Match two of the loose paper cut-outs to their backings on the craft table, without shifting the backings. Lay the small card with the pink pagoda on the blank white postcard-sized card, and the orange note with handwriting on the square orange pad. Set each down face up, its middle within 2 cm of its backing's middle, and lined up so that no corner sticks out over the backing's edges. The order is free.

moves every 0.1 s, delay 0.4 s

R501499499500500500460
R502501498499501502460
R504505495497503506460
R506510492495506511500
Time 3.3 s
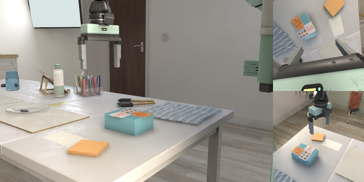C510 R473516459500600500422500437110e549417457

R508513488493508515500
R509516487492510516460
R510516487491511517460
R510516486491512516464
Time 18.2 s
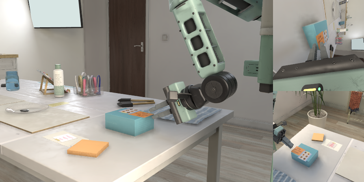C510 R513551453429540557469408525012e531450438

R497498503501500500488
R499497501
R500496499
R501496499
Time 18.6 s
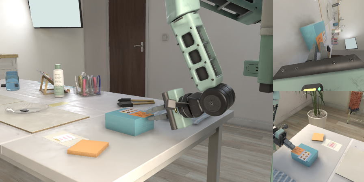C510 R511552455427534559473406522012e530452438

R501498499
hold
hold
hold
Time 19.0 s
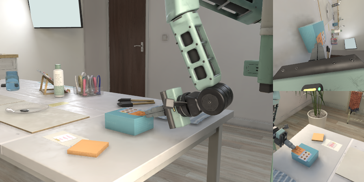C510 R510552455427534559473406521000e530451438

hold
R500496500496500496500
R500493500492500491500
R498489502489500487500
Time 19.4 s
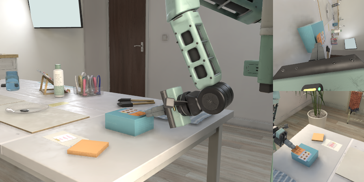C510 R510551455427534559473406521000e530451438

R497489503489500486500
R495489504489500487500
R495490504490500488500
R495489504492500491500
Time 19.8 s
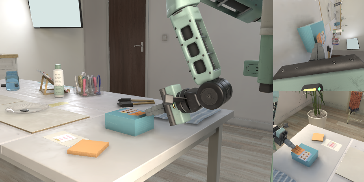C510 R510550456429543557467410527000e533442444

R497488502
R500485500
R502482498501500501500
R502482498501500502500
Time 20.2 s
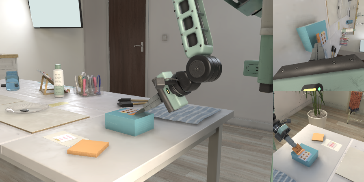C510 R508546457439561550452421538000e540428456

R502484498502500502500
R502490499
hold
hold
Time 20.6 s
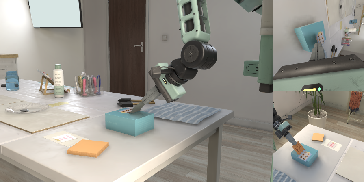C510 R508540457439563548451422539000e545422456

hold
R492499491500498501500
R483498481500495501500
R472499467500492500500
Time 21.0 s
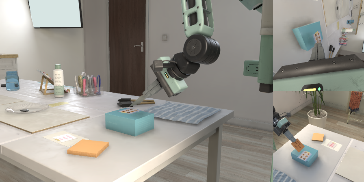C510 R508537457439562549452421538000e546420456

R465500459500490500500
R460503453500488500500
R459505453500488501500
R459509453500488501500
R461512455501488501500
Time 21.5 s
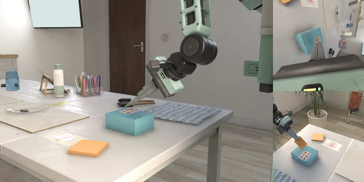C510 R501537449435561545449421535000e545422453

R464517458500487501500
R469519464500487501500
R477523473500489501500
R484524480500492500500
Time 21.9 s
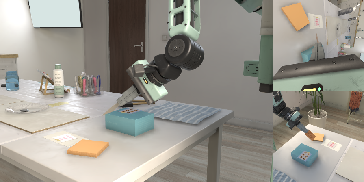C510 R486539431429561535445421527000e540429447

R492523489
R497519496
R503516499
R507515499500500500510
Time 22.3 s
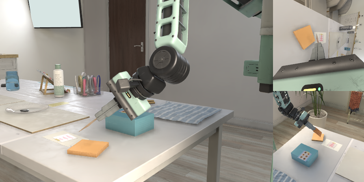C510 R475547418424560524443420518000e535439443

R508515498500500500509
R507516498
R504511498
hold
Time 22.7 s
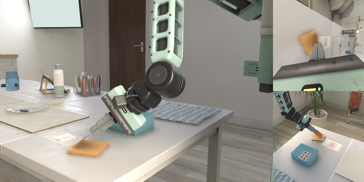C510 R474554416423560522442420517000e532444442

hold
hold
hold
hold
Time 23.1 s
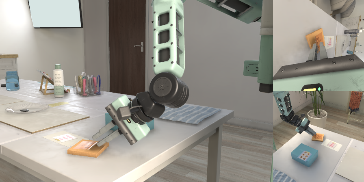C510 R476560415424561522442420517008e531449440

R501500500498500493500
R502501500495500485500e504484513
R501501500493500479500
R501502500493500478500
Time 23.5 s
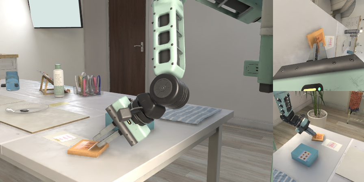C510 R476560415424560522442420517008e531449440

R501502500494500478500
R502502500494500479500
R501501499493500479500
R501502499493500479500
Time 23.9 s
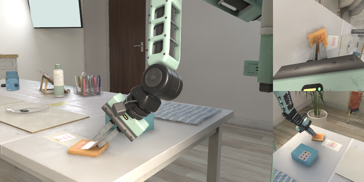C510 R476560415437575518428434521008e532443446

R501502499493500478500
R502503499493500478500
R503504499493499478500
R504505499493499479500
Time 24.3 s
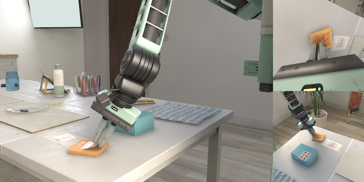C510 R477561415460591512413458525008e531442453

R504505499495499486500
hold
R502500500500500499500
R501500500
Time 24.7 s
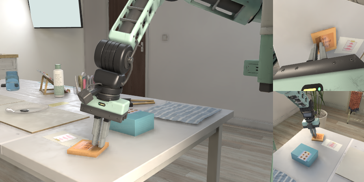C510 R477562415488599504405487527009e527453465

hold
hold
R501494499
R501487499501500500540
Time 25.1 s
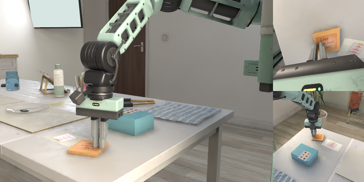C510 R478563415497600501404497527008e526456467

R503475499501500500540
R505466499500500500540
R508457498500500500540
R509454497500500500540
R511456495500500500540
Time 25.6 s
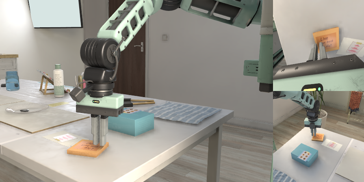C510 R478560415497600501404497528008e527454467

R510464497500500500540
R507478498500500500540
R504490499500500500540
R502498499500500500537
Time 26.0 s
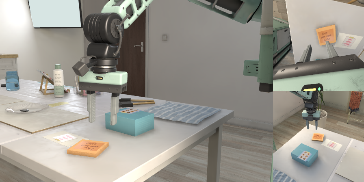C510 R481542414496600501404496527048e532442469

hold
hold
hold
hold
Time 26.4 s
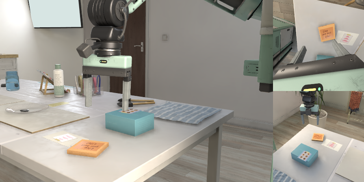C510 R483537413496600501404496527088e534438470

hold
hold
hold
hold
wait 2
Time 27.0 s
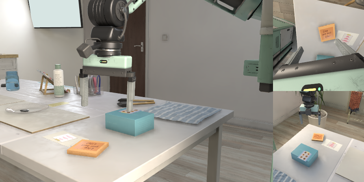C510 R483537413496600501404496527110e534438470

hold
hold
hold
hold
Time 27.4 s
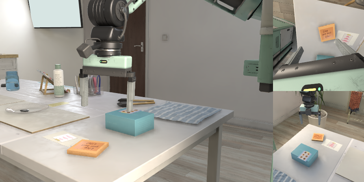C510 R483537413496600501404496527110e534438470

hold
hold
hold
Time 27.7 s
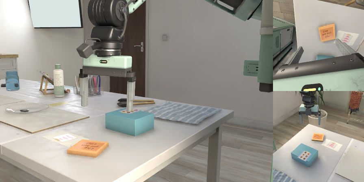C510 R483537413496600501404496527110e534438470

hold
hold
hold
hold
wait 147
done
